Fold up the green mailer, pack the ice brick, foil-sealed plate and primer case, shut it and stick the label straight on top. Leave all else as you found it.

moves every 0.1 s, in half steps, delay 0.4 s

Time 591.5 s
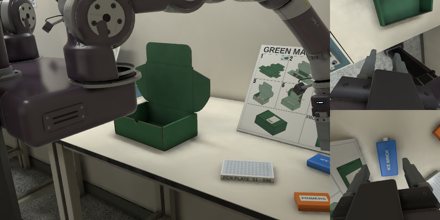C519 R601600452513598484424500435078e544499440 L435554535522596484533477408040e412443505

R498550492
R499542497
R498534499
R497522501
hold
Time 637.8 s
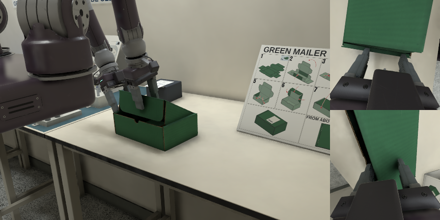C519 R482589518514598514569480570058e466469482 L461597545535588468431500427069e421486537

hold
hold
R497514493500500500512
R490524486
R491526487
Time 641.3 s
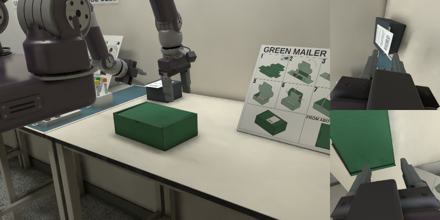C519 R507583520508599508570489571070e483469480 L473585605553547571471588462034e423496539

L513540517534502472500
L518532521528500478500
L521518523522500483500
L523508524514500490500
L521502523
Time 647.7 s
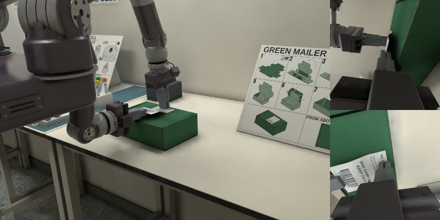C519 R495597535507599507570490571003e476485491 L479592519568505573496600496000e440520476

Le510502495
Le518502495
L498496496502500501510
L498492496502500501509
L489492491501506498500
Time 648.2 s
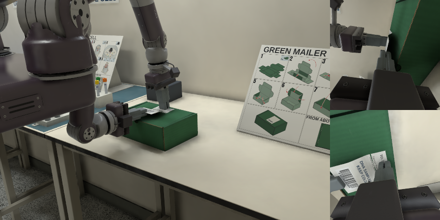C519 R495598535507599507570490571003e476485491 L479592519568506573497600496000e441520476

L481494486501518498500
L468494487502530501500
L455494496500540500500
Re503504499 L448490512499540502500e472504605
Re500504500 L443484530496532502500e450492643
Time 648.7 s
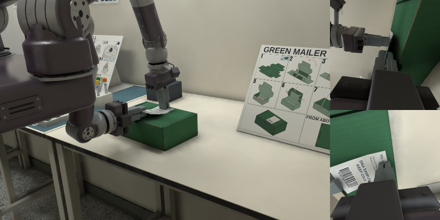C519 R495598535507599508569490571003e476485491 L478591517571505570497600496008e442520476

R498504499e500504500 L440478547497526501500e426482671
R498492496 L432466566497514501500
R492482490 L422454583499502502500
R470484469 L420448589499490502500
R451496450 L424448582499484502500
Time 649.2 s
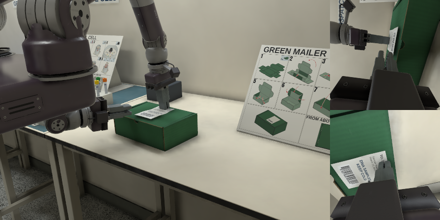C519 R495598535507599508569490571003e476485491 L465588521589508545493600497008e431519506

R465506462 L453466548502488501500
R489514484 L485488516
R503518495
R506516499
R501510498
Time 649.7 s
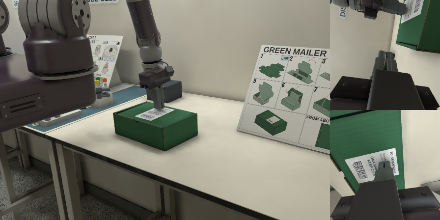C519 R488596529508599508570489571003e472479489 L445576543587511549491599495008e402505533

R501508498 L498498499
R499494497
R494482491
R473484471
R457496452
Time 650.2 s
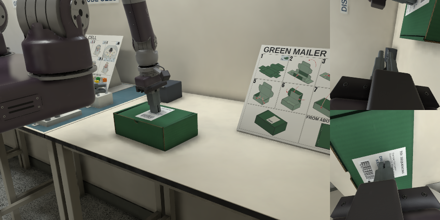C519 R488598528507599508570489571003e472481489 L445576543586510549491599495008e402506534

R467508463
R488514485
R501516498
R502514501
hold
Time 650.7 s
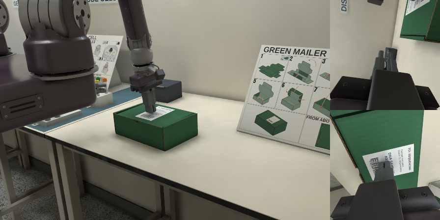C519 R482596521508599508569489571003e469476488 L445576544586510549491599495008e402505534

R501508498
R501494498
R501482498
R501480498
hold
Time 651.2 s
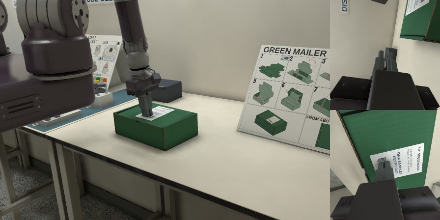C519 R481598521507599508570489571003e469477488 L445576543586510549491599495008e402506534

hold
hold
hold
hold
hold
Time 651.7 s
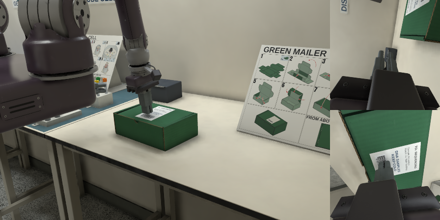C519 R481595521507599508570489571003e469475487 L445576544586510550491599495008e402505534

L502500497
hold
hold
hold
hold
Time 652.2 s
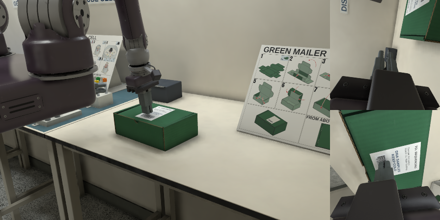C519 R481595521507599507570490571003e469475487 L445576544586510550491599495008e402506534

Le506504513
Le511506521
R510482488500500500540 L499494497500500500540
R526454467500500500540 L499484497500500500540
R541438446500500500531 L499476497500500500527
R554442433 L500474496
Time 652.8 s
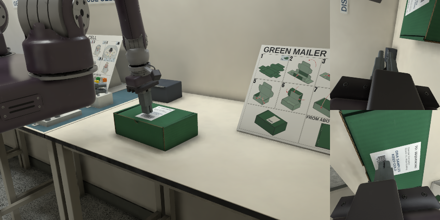C519 R481595521507599508570489571003e469475487 L445576544586510549491599495008e403506536

R560448427 L500480496
R562450428
R562450428
R563450426
R549460441
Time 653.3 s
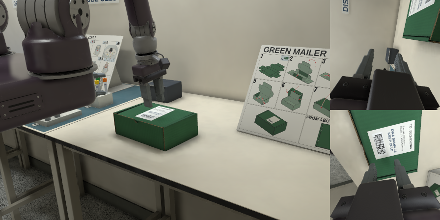C519 R491583509507599508570489571043e476461475 L445572543586511549491599495049e403501536

R522480469
R504494490 L498498499
hold
hold
hold
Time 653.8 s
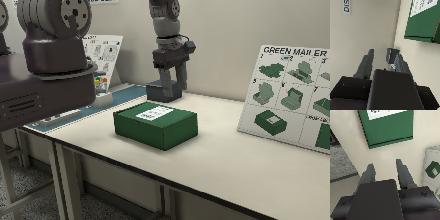C519 R506571493507599508570489571051e482452462 L445571543586510549491599495049e403501536

hold
R500498496
hold
hold
hold
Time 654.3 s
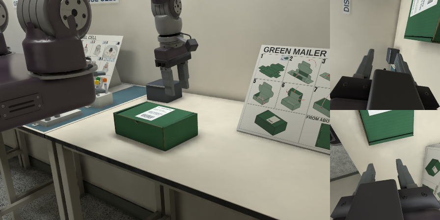C519 R506571493507599507570490571051e482452462 L445571544586510549491599495049e403501536

hold
hold
hold
hold
hold
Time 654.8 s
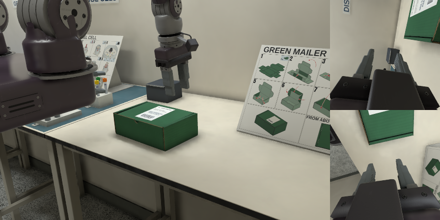C519 R506571492507599507570490571051e482452462 L445571543586510549491599495049e403501536

hold
hold
hold
hold
hold
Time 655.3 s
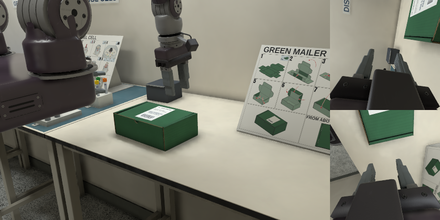C519 R506571492507599507570490571051e482452462 L445571543586510549491599495049e403501536

done
